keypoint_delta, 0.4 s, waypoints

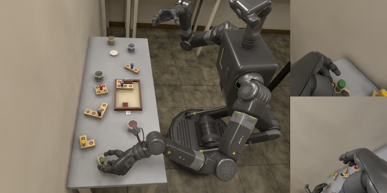R 164 552 936, -7 6 -100, -100 -3 6, 96, tips 15 -12 123, 21 106 124, 4 106 125, -13 107 122, -28 104 102. L -86 802 305, -78 56 29, 35 0 94, 23, tips 15 -20 124, 15 -73 125, 7 -44 74, -10 -40 66, -21 -40 59. Camera 851, 8 78 62, 100 -10 0

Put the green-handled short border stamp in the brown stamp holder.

R500500500501500501501499501 L498506500498499496502499507t500496500i500503501m500500500r500499500l500500500
